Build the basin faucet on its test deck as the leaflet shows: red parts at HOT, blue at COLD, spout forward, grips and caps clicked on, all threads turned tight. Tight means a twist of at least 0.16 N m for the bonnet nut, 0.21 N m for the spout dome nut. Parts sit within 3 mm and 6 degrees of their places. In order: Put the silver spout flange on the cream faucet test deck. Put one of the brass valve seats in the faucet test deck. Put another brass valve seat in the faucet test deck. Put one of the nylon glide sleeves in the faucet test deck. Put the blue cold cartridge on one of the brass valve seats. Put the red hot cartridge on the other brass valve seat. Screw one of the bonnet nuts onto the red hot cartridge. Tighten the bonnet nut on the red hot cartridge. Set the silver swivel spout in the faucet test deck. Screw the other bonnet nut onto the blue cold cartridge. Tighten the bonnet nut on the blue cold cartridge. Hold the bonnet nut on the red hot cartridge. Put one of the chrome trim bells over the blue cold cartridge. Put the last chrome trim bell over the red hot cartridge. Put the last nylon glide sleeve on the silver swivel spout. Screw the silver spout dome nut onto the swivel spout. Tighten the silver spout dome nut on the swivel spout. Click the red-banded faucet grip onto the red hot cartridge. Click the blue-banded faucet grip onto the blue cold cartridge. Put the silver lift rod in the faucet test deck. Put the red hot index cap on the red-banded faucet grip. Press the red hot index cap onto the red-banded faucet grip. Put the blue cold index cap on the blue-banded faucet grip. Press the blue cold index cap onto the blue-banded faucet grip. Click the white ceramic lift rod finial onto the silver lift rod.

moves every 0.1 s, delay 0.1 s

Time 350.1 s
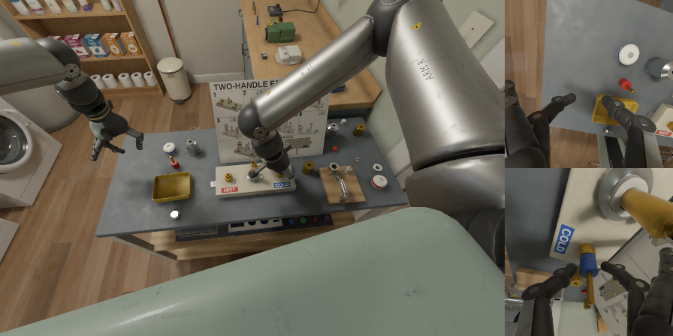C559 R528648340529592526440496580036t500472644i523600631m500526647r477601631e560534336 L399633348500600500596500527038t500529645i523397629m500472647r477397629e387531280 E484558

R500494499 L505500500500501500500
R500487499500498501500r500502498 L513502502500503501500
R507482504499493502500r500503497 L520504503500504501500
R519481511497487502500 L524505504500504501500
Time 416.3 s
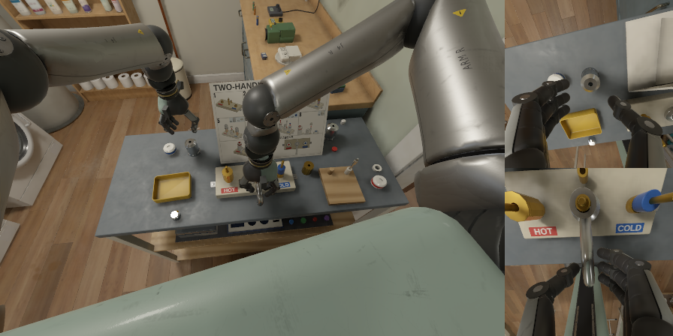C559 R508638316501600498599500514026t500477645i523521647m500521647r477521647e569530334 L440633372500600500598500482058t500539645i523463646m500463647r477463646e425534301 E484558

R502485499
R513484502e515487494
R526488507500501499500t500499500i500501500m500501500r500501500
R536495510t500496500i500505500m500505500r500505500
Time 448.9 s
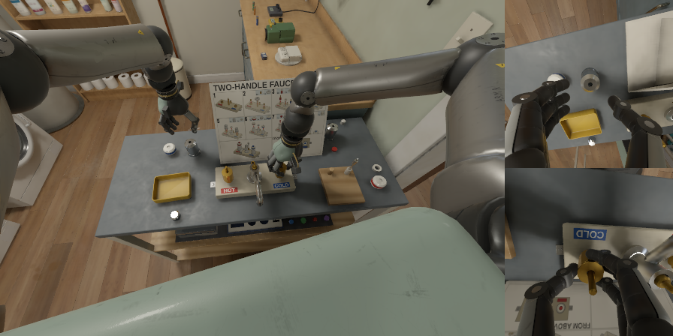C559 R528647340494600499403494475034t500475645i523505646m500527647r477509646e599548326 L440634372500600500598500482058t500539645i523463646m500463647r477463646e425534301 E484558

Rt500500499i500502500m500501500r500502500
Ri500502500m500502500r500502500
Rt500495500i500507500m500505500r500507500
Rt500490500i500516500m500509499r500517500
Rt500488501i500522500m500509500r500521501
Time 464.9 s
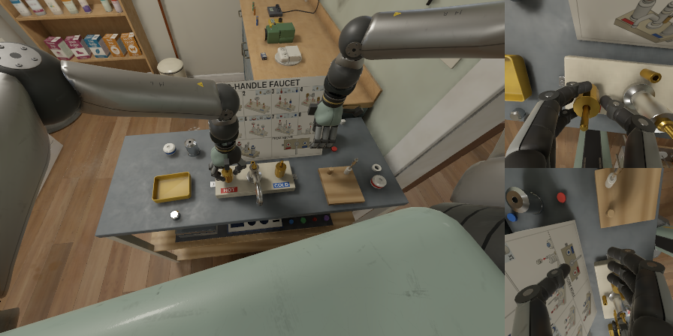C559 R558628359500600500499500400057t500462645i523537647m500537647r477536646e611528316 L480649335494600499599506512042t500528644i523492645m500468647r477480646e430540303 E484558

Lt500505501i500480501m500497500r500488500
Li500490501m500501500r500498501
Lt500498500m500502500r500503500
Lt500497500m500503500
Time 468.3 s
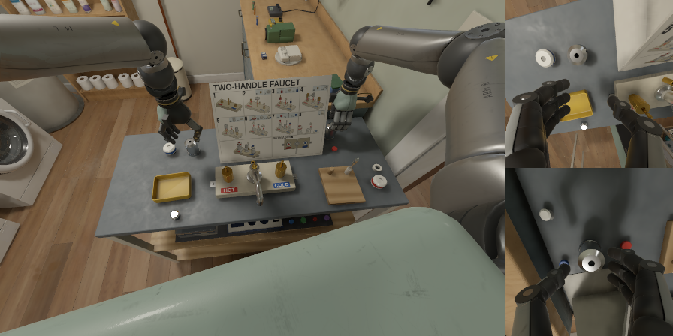C559 R587647395500600498500498400057t500462645i523537647m500537647r477536646e597545328 L446627356500600500598500483057t500538645i523463647m500463647r477464647e412526295 E484558

R499516498
R500512498
R499507498
R499503498
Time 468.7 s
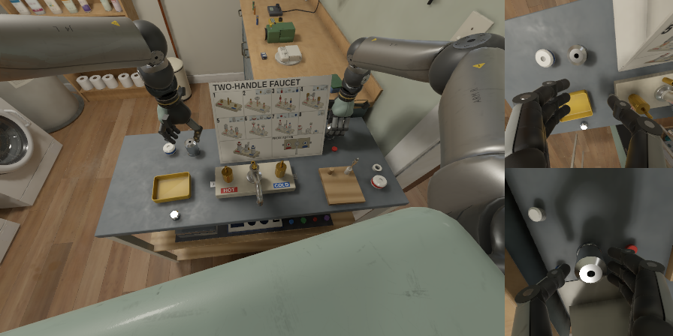C559 R587653394499600497500497400057t500462645i523537647m500537647r477536646e596549328 L446627356500600500598500482057t500538645i523463647m500463647r477464647e412526295 E484558

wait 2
Rt500502500i500498500m500498500r500499500
Rt500505500i500495500m500495500r500495500
Rt500509500i500491500m500491500r500492500
Rt500511500i500489500m500489500r500489500
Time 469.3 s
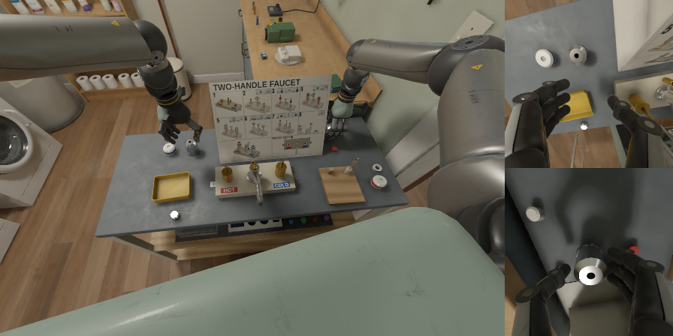C559 R587654394499600498500498400054t500463645i523535647m500535647r477535646e596550328 L446627356500600500598500483057t500538645i523463647m500463647r477464647e412526295 E484558

Rt500504500i500498500m500498500r500499500
Rt500506498i500499499m500498499r500499500
Rt500512496i500497498m500495498r500498499
Rt500513496m500493498r500496499
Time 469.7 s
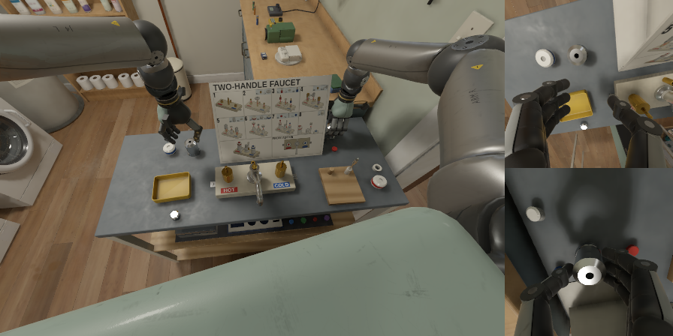C559 R587654394499600498500498400044t500469645i523528647m500531647r477529646e596550328 L446627356500600500598500483057t500538645i523463647m500463647r477464647e412526295 E484558

Rt500514497i500492499m500488498r500492499
Rm500485497
Ri500494499m500483497
Rt500513497i500494499m500482497r500496500
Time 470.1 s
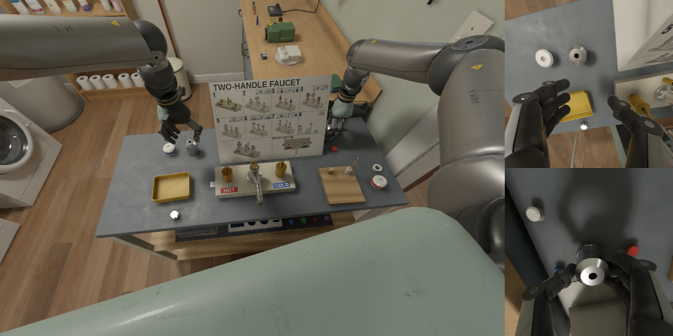C559 R587654394499600497500497400041t500474644i523524646m500532647r477523645e596550328 L446627356500600500598500482057t500538645i523463647m500463647r477464647e412526295 E484558

Rt500514496r500497499
R500497498
R500490498
R499482496
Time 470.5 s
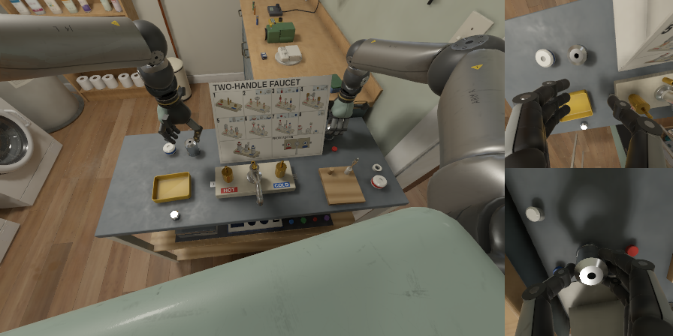C559 R587654394499600497500497400041t500473644i523523646m500531647r477521645e596550328 L446627356500600500598500482057t500538645i523463647m500463647r477464647e412526295 E484558

R498474488t500513496i500496499m500484496r500499500
R498468479
R498464468t500512497m500485497r500500501
R496463459
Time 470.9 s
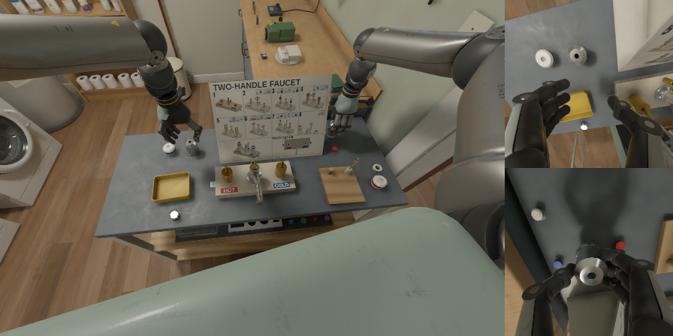C559 R587644390500600498500498400041t500473644i523523646m500531647r477521645e603544324 L446627356500600500598500483057t500538645i523463647m500463647r477464647e412526295 E484558

R492465455
R486467454
R477470457t500511497i500497499r500500499e516489483
R469474460e507484490
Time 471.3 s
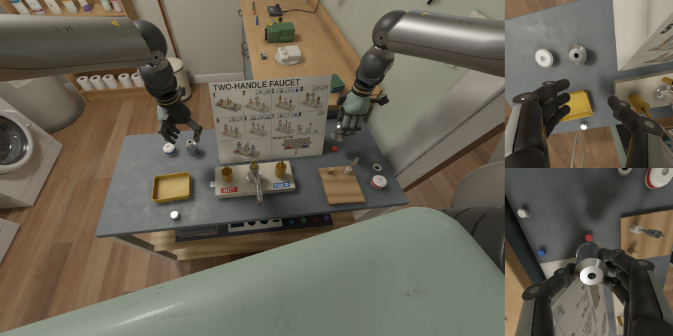C559 R583630372500600499500499400041t500473644i523523646m500531647r477521646e618538312 L446627356500600500598500483057t500538645i523463647m500463647r477464647e411526295 E484558

R461479463m500486497e499485498
R456484466e490484506
R452488471e482482513
R449492476e476483518
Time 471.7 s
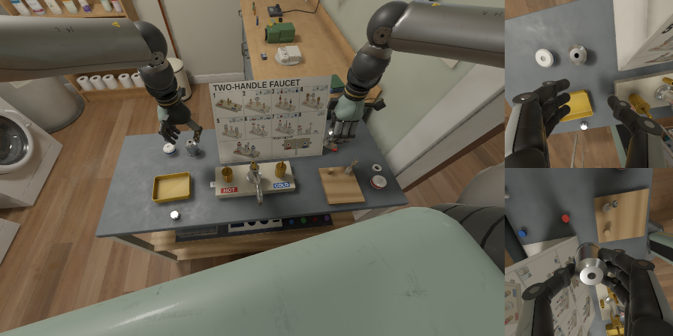C559 R568621357500600499500499400041t500473644i523523646m500531647r477522645e619532309 L446628356500600500598500483057t500538645i523463647m500463647r477464647e412526295 E484558

R446495479e471488522
R446497481e466491524
R446498483t500512497i500496499m500485496r500499500e463492524
R448499484e461494523
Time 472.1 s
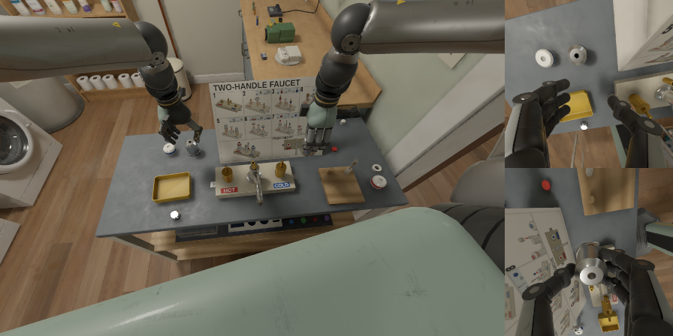C559 R546619348500600498500498400041t500473644i523523646m500531647r477522645e608526317 L446628356500600500598500483057t500538645i523463647m500463647r477464647e412526295 E484558

R454500486e463494519
R461501488
R469503490
R477505492
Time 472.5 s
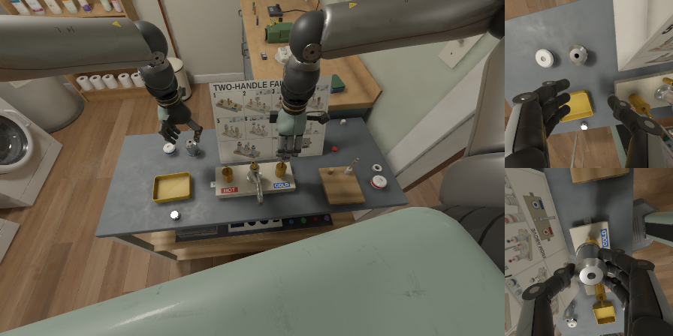C559 R526620342500600498500498400041t500472645i523522646m500531647r477521645e593523325 L446627356500600500598500482057t500538645i523463647m500463647r477464647e412526295 E484558

R486506495
R492505497
R497503498
hold
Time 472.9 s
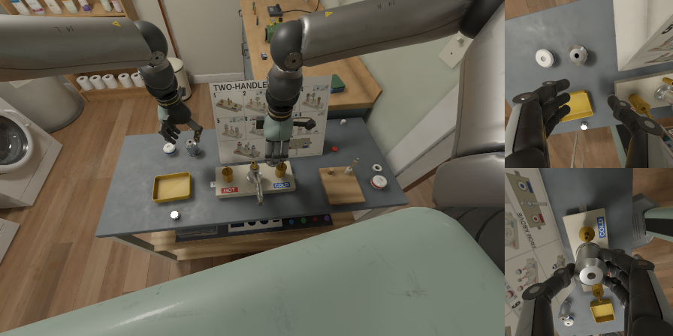C559 R519623340500600497500497400041t500472645i523522646m500531647r477521645e587525328 L446627356500600500598500482057t500538645i523463647m500463647r477464647e412526295 E484558

hold
hold
hold
hold
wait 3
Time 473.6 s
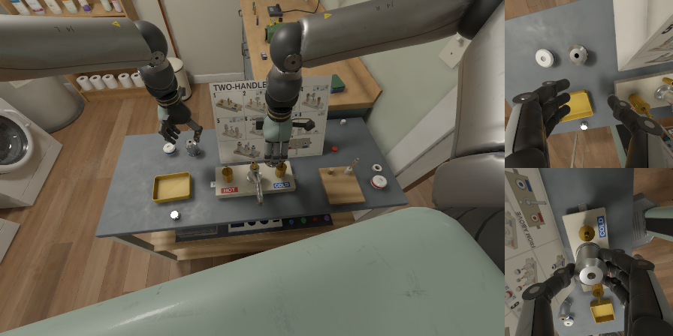C559 R519623340499600498500498400041t500472645i523522646m500531647r477521645e587525329 L446627356500600500598500483057t500538645i523463647m500463647r477464647e412526295 E484558

R505498499500501500500
R512499500
R519502500499500500500
R522506500499500501500
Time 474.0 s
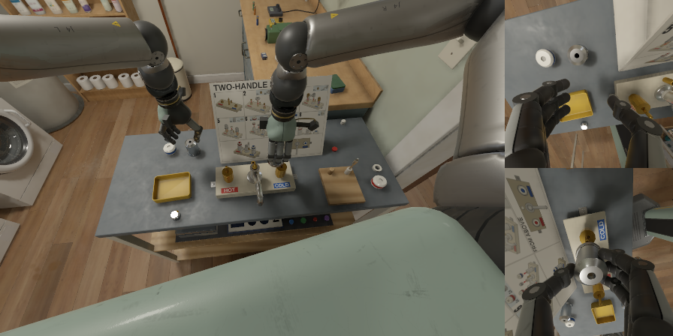C559 R523623341499600497499497400041t500472645i523522646m500531647r477521645e589525328 L446627356500600500598500483057t500538645i523463647m500463647r477464647e412526295 E484558

R515516500499500501500
R506525499
R500526499
R498522499500500500500e494509505
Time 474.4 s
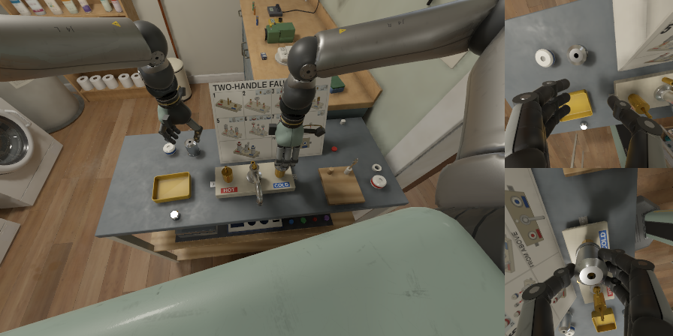C559 R528632341498600496499496400041t500472645i523522646m500531647r477521645e594530327 L446627356500600500598500483057t500538645i523463647m500463647r477464647e412526295 E484558

R499514499
R500507499
R500502498
hold
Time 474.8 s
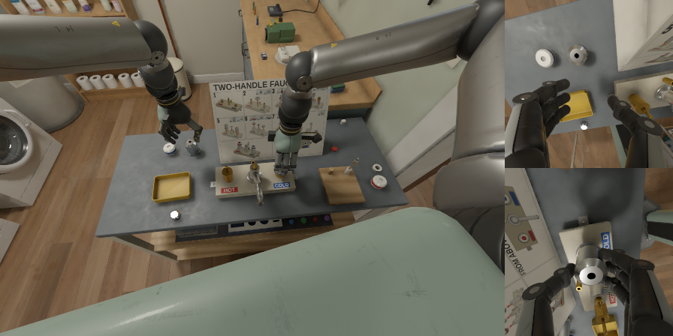C559 R528637341499600496499496400041t500472645i523522646m500531647r477521645e593533328 L446627356500600500598500482057t500538645i523463647m500463647r477464647e412526295 E484558

hold
hold
R499500499
R499502499
R500504499
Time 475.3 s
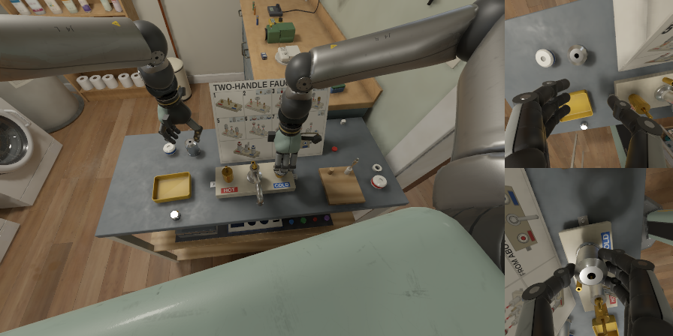C559 R528638341498600496499496400041t500472645i523522646m500531647r477521645e593533328 L446627356500600500598500483057t500538645i523463647m500463647r477464647e412526295 E484558

R500504499
R499504499
R499504499
R499504499
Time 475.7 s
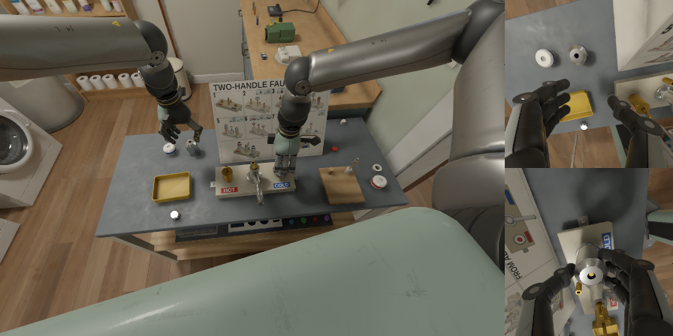C559 R528640341498600496499496400041t500472645i523522646m500531647r477521645e592534329 L446627356500600500598500482057t500538645i523463647m500463647r477464647e412526295 E484558

R499504499
R499504499
R499505499t500511498
R499505499
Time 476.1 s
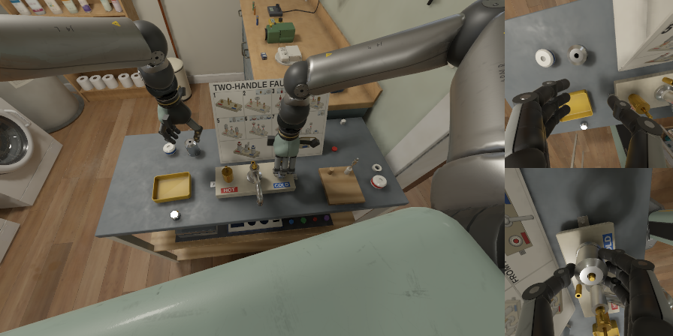C559 R528643341498600496499496400041t500473645i523522646m500531647r477521645e592536329 L446627356500600500598500483057t500538645i523463647m500463647r477464647e412526295 E484558

R499504499
R499504499
R499504499t500510497i500497499m500488497r500501500
R499504500t500509497m500489498
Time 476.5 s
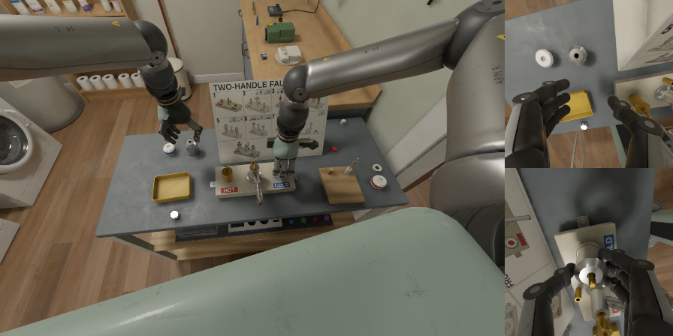C559 R528645341498600496499496400041t500472645i523522646m500531647r477521645e591537329 L446627356500600500598500483057t500538645i523463647m500463647r477464647e412526295 E484558

R499504500
R499505499t500508498i500497499m500486497
R499505499t500508498i500496499m500485497r500499500
R499498499t500509498r500498500
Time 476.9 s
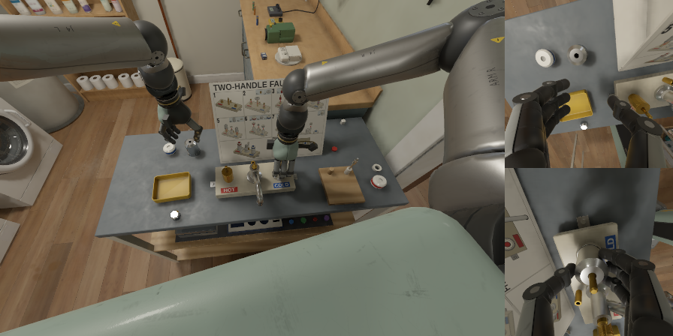C559 R527647341498600496499496400041t500473645i523523645m500532647r477522645e591539330 L446627356500600500598500483057t500538645i523463647m500463647r477464647e412526295 E484558

Rt500510498i500495499m500484497
Rm500485497
hold
Rt500510497
hold
Rt500508498i500497499m500488498
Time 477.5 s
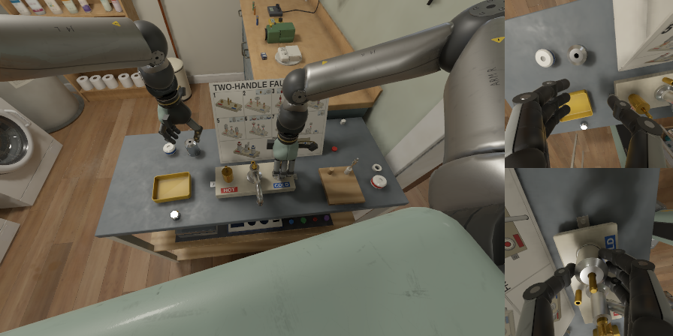C559 R527647341498600496499496400043t500472645i523524646m500533647r477522646e591539330 L446627356500600500598500482057t500538645i523463647m500463647r477464647e412526295 E484558

Rt500503500i500499500m500496500r500499500
R499499499t500499500i500501500m500501500r500501500
hold
Rt500499500i500501500m500501500r500502500
Rt500499500i500501500
Rt500497500i500503500m500503500r500503500
Rt500492499i500509500m500506499r500509500
Rt500491500i500513500m500508499r500511501
Rt500493500i500509501m500504500r500510501
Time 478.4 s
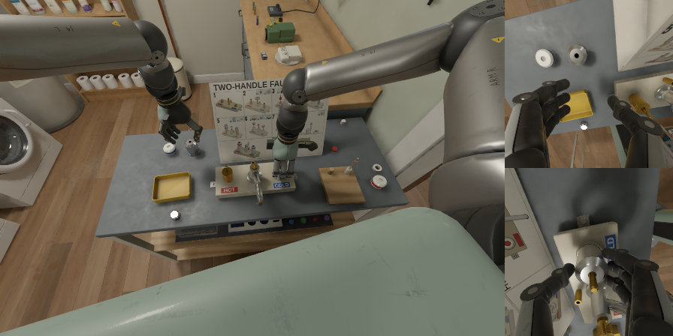C559 R527647341498600496499496400052t500467645i523530646m500537647r477528646e591539330 L446627356500600500598500483057t500538645i523463647m500463647r477464647e412526295 E484558

Rm500501500
Rm500498500
Ri500499500m500497500
Ri500499500m500496500
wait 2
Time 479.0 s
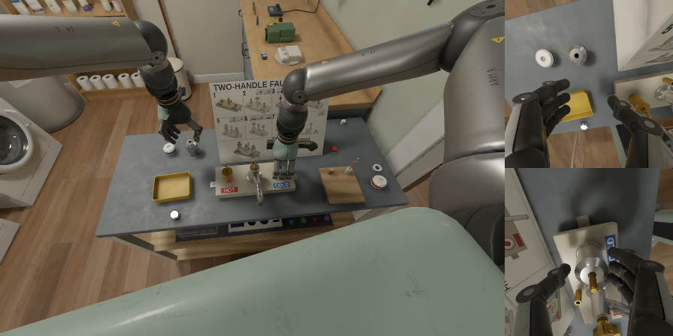C559 R527647341498600496499496400057t500462645i523536647m500537647r477535647e591539330 L446627356500600500598500483057t500538645i523463647m500463647r477464647e412526295 E484558

R500492499
R500482499
R501471500
R502465503500502500500
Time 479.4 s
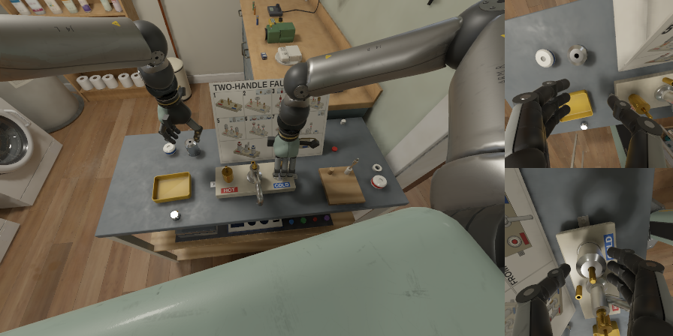C559 R528642341498600496499496400056t500462645i523536647m500536647r477535647e592537329 L446627356500600500598500483057t500538645i523463647m500463647r477464647e412526295 E484558

R507465509500507500500
R513468515500511500500
R520477521500514499500e511490492
R523487526501516499500e510493493
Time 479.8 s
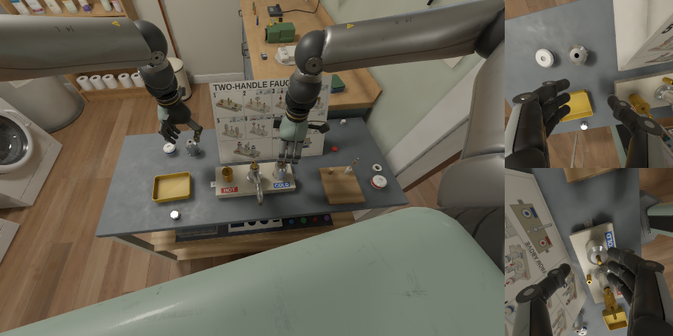C559 R532628347497600496488496401056t500462645i523536647m500536647r477535647e598531325 L446627356500600500598500483057t500538645i523463647m500463647r477464647e412526295 E484558

R525494529501518499500
R525499529501519499500
R525501529501519499500
R525502528501519499500
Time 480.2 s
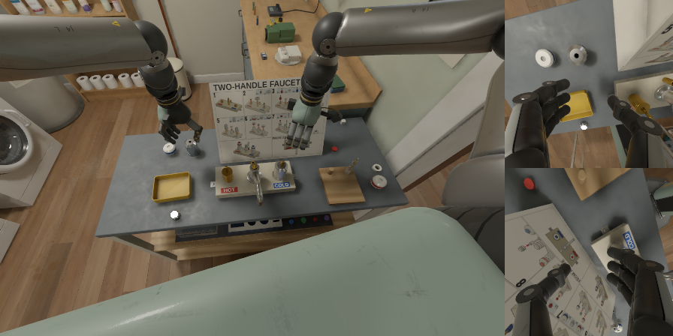C559 R543626360498600498461497408056t500462645i523536647m500536647r477535647e602530322 L446627356500600500598500482057t500538645i523463647m500463647r477464647e412526295 E484558

R523502524501518498500
R519501521501517498500
R513500516502517499500
R509500510501516499500
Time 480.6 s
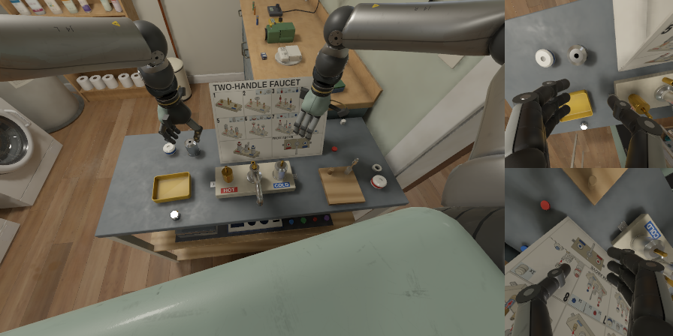C559 R552627370499600499438498422056t500462645i523536647m500536647r477535647e603532322 L446627356500600500598500482057t500538645i523463647m500463647r477464647e412526295 E484558

R505500504501510499500
hold
hold
hold
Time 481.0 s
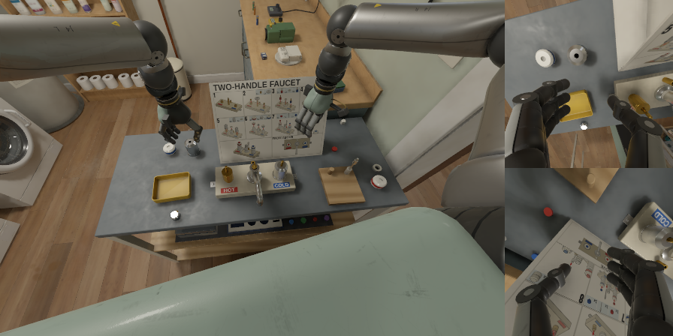C559 R554627372499600500429500430056t500462645i523536647m500536647r477535647e604533322 L446627356500600500598500483057t500538645i523463647m500463647r477464647e412526295 E484558

B499501496
B495503484
B490506467
B486510452
B483512441
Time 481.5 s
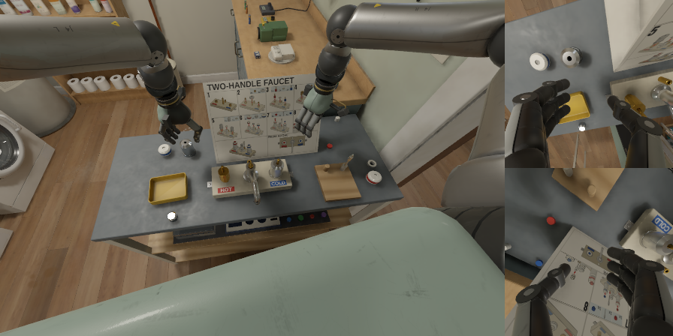C559 R555628372500600500429500430056t500462645i523536647m500536647r477535647e604533321 L446628355500600500598500483057t500538645i523463647m500463647r477464647e412526294 E484558

B481513435
B481513435
B483513440
R498499500 B486511450
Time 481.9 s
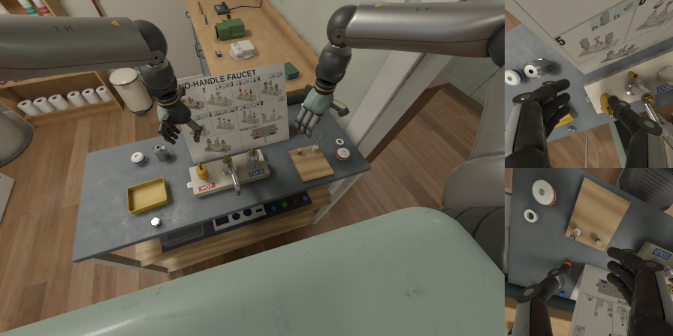C559 R554627372499600500429500430056t500462645i523536647m500536647r477535647e603533322 L446627356500600500598500482057t500538645i523463647m500463647r477464647e411526295 E484558

B490507464
B495503480
hold
hold
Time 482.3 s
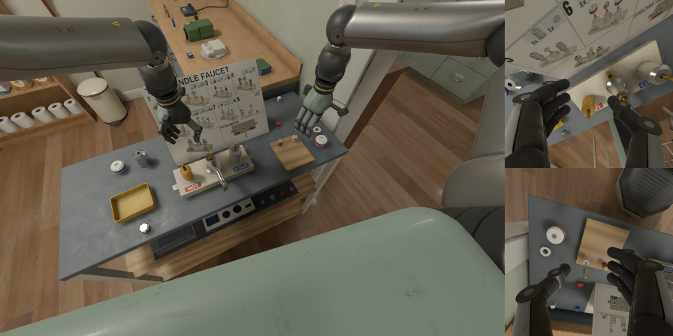C559 R554627373499600500429500429056t500462645i523536647m500536647r477535647e603533323 L446627356500600500598500483057t500538645i523463647m500463647r477464647e412526296 E484558

hold
hold
hold
hold
